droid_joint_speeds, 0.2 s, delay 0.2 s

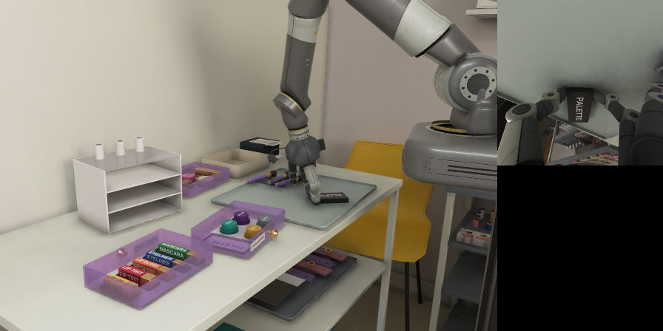R joints -15 46 -34 122 16 36 15, 428 -158 30, -21 -16 -97, 51 -86 3, 49, tips 0 -37 176, 30 122 160, 0 35 178, -30 123 159. Torso joints 775. Base. Camera 91 1086 460, 38 -88 -26, -92 -40 1

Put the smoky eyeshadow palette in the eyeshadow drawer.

[-0.26, -0.35, -0.16, 0.14, -0.30, 0.11, -0.08, 0.79, 0.000, 0.009, -0.005, 0.000, -0.023, 0.017, 0.000, 0.000, 0.000, 0.000, -0.028, 0.018, 0.000, 0.000, 0.000, 0.00]
